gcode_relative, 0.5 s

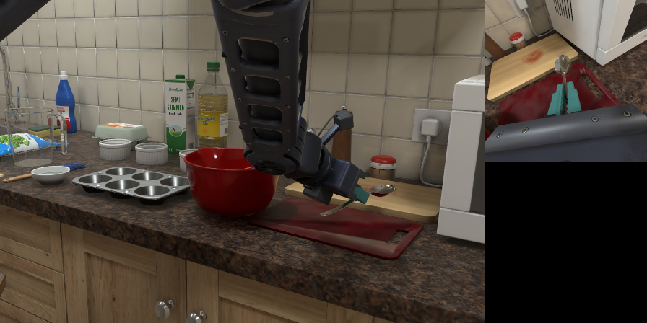R 903 171 72, 79 33 -51, 39 -92 0, 7. Camera 518 -539 311, 24 94 -23, 97 -24 2

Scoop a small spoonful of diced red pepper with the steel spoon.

G91 G1 X-19.9 Y20.8 Z91.7 A-3.0 B6.2 C4.0 S0.0
